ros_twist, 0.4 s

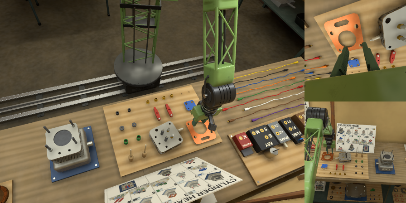R 966 253 86, 0 0 -100, 31 -95 0, 37. Base. Camera 1339 -40 864, -53 9 -85, 4 100 9

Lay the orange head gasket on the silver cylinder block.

twist: {linear: {x: -0.037, y: 0.153, z: -0.104}, angular: {x: 0.00, y: 0.00, z: 0.00}}
gripper: {position: 0.037}
cmd_vel: {linear: {x: 0.000, y: 0.000}, angular: {z: 0.000}}
